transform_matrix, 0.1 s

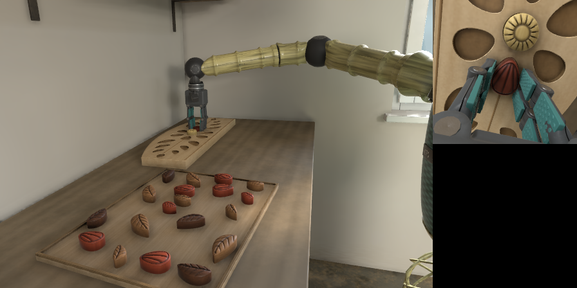R 889 -493 47, 0 0 -100, 100 -5 0, 36. Base. Camera 465 766 362, 25 -92 -29, -97 -26 -2
matrix: 0.046 0.999 0.003 0.889 0.999 -0.046 0.003 -0.493 0.003 0.003 -1.000 0.047; gripper: 0.036
base: 0.000 0.000 0.000

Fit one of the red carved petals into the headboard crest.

matrix: 0.047 0.999 0.002 0.888 0.999 -0.047 0.004 -0.493 0.004 0.002 -1.000 0.045; gripper: 0.051
